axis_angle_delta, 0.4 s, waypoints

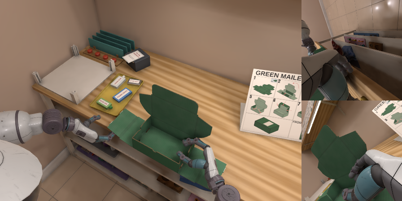R 685 -93 879, -1 98 -20, 98 5 20, 36, tips 29 32 153, 30 88 155, 8 88 154. L 630 311 834, 91 -2 -40, 19 90 39, 81, tips 21 -8 153, 30 -109 155, 6 -109 154. Base. Camera 156 -316 1770, 56 40 -72, 55 -84 -4

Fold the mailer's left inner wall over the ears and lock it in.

right position: 0.0 0.0 -1.3; rotation: 0.26 0.97 0.03 1.3; gripper: 3.9; thumb: -0.8 -0.4 0.0; index: 0.0 0.0 0.0; middle: -0.2 0.0 0.0
left position: 0.5 -3.5 6.8; rotation: -0.57 0.80 0.21 12.9; gripper: 8.0; thumb: 0.0 0.0 0.0; index: 0.0 0.0 0.0; middle: 0.0 0.1 0.0
base: 0.0 0.0 0.0
